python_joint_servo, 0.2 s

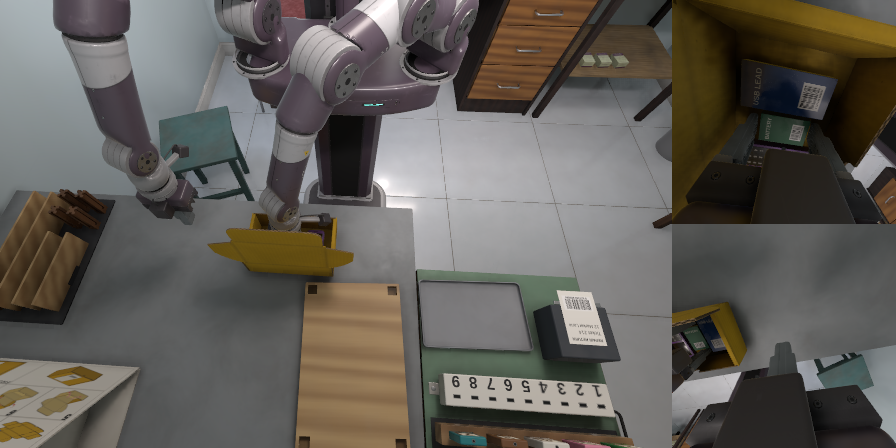R joints 24 28 32 98 -1 22 -23, 394 -338 153, 0 -1 -100, -1 -100 1, 0. L joints -42 63 23 70 0 24 -48, 395 -112 18, 0 0 -100, -100 0 0, 71. Torso joints 781. Base. Camera 713 34 799, -45 -4 -89, -7 100 -1
right.servo_j([0.416, 0.484, 0.553, 1.718, -0.012, 0.378, -0.395])
right.gripper.move(0.000)
left.servo_j([-0.732, 1.096, 0.398, 1.217, -0.003, 0.424, -0.831])
left.gripper.move(0.071)
torso.move(0.781)
base.move(0.000, 0.000, 0.000)

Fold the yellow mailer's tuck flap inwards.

right.servo_j([0.416, 0.483, 0.554, 1.719, -0.012, 0.377, -0.395])
left.servo_j([-0.733, 1.032, 0.402, 1.261, -0.004, 0.441, -0.830])
